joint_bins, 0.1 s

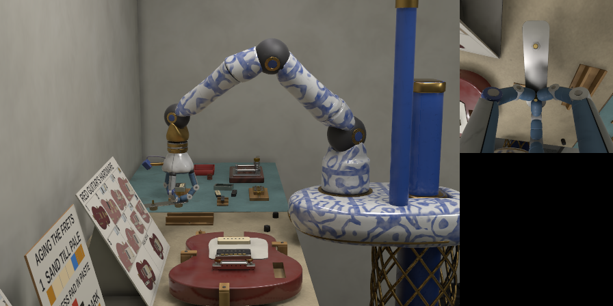R joints -30 42 -39 97 32 52 86, 552 26 109, 1 0 -100, -29 -96 0, 5, tips 0 -11 133, 9 5 133, -9 6 133. Torso joints 591. Base. Camera 387 1869 600, 1 -98 -19, -100 -1 -1

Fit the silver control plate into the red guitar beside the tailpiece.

122 118 129 144 124 120 120 0 128 128 128 128 128 128 128 128 128 128 128 128 128
